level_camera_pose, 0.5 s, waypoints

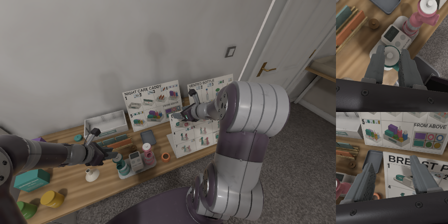R 62 497 485, -52 63 58, 74 -1 67, 58. L -260 571 296, 36 81 46, 79 0 -61, 26. Base. Camera 814, 0 71 70, 100 0 0
R516624371448563558574499567058 L435643324536581546579500439026 B500500500

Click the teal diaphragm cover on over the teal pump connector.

L433637322536582545579500439026
